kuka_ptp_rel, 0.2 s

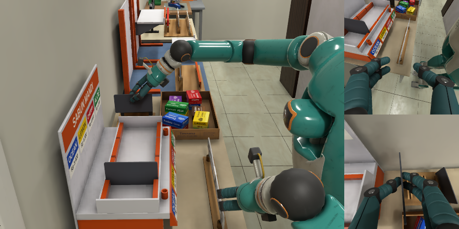R joints 41 71 -21 106 51 -65 127, 592 -381 170, 70 0 -71, 1 -100 1, 0, tips 0 -7 144, 12 7 146, -12 7 146. L joints 19 63 5 137 -78 74 -117, 319 166 203, 13 -74 -66, -98 -17 1, 49, tips 0 34 146, 12 -33 147, -12 -33 147. Torso joints 470. Base. Camera 462 712 683, 0 -88 -47, -100 1 -1

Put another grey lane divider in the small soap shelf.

R: PTP_REL {A1 6.94, A2 -2.49, A3 -2.94, A4 5.11, A5 -2.13, A6 -8.50, A7 6.67}
R: GRIP(0.2)
L: PTP_REL {A1 0.17, A2 0.15, A3 0.34, A4 0.20, A5 0.17, A6 0.01, A7 0.21}
L: GRIP(49.8)
SET_torso({t1 -1.2})
